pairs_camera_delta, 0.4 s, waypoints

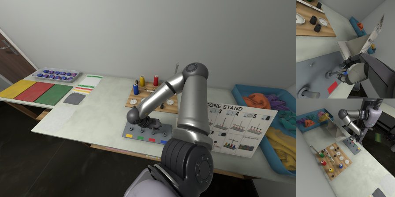R 34 173 591, 0 66 75, 99 -13 11, 19, tips 13 23 104, 20 55 105, 6 55 106, -8 34 55. Base. Head -45 49. Camera 656, 0 -66 -75

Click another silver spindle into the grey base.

position x=-1 y=-43 z=-27 rotation rx=-0.1 ry=+0.3 rz=-0.3 grip=-1 thumb thumb_x=+0 thumb_y=+0 thumb_z=+0 index index_x=+0 index_y=+0 index_z=+0 middle middle_x=+0 middle_y=+0 middle_z=-1 ring ring_x=+0 ring_y=+0 ring_z=+0 | base forward=+0 left=+0 turn_left=+0.0 | head pan=+0.7 tilt=-0.2
